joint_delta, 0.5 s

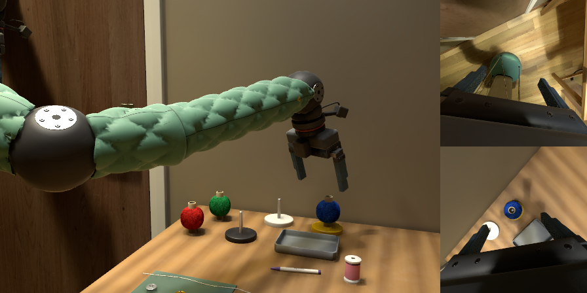R joints 59 43 -42 62 56 -80 6, 1014 -573 130, 34 0 -94, 0 -100 0, 110. L joints 146 14 -127 136 126 -45 88, 443 -32 338, 0 0 -100, 0 -100 0, 110. Torso joints 708. Camera 315 -1173 362, 57 81 -17, 82 -58 0

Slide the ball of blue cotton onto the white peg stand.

R495486498475491523491474
